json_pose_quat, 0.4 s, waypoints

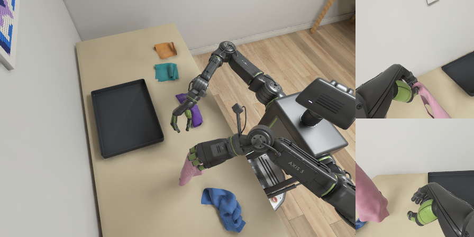R 486 -202 936, 13 70 -70, 99 -13 6, 28, tips 15 26 125, 21 68 126, 4 68 125, -13 69 122, -27 71 109. L 519 14 1156, 26 -27 -93, -96 -1 -27, 0, tips 15 -43 122, 21 -56 125, 4 -55 124, -12 -52 121, -28 -53 110. Base. Camera 669 256 1835, -17 -49 -85, -95 32 0
{"right": {"position": [0.486, -0.202, 0.936], "rotation": [0.234, -0.685, -0.617, -0.308], "gripper": 0.028, "thumb": [0.015, 0.026, 0.125], "index": [0.021, 0.068, 0.126], "middle": [0.004, 0.068, 0.125], "ring": [-0.013, 0.069, 0.122], "little": [-0.027, 0.071, 0.109]}, "left": {"position": [0.519, 0.014, 1.156], "rotation": [0.001, 0.685, -0.703, 0.190], "gripper": 0.000, "thumb": [0.015, -0.043, 0.122], "index": [0.021, -0.056, 0.125], "middle": [0.004, -0.055, 0.124], "ring": [-0.012, -0.052, 0.121], "little": [-0.028, -0.053, 0.110]}, "base": [0.000, 0.000, 0.000]}

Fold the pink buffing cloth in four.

{"right": {"rotation": [0.235, -0.685, -0.617, -0.307], "thumb": [0.015, 0.025, 0.125], "index": [0.021, 0.069, 0.126], "middle": [0.004, 0.068, 0.126]}, "left": {"rotation": [0.002, 0.686, -0.702, 0.190], "thumb": [0.017, -0.053, 0.118], "index": [0.020, -0.048, 0.122], "middle": [0.004, -0.053, 0.123], "ring": [-0.012, -0.052, 0.122]}}
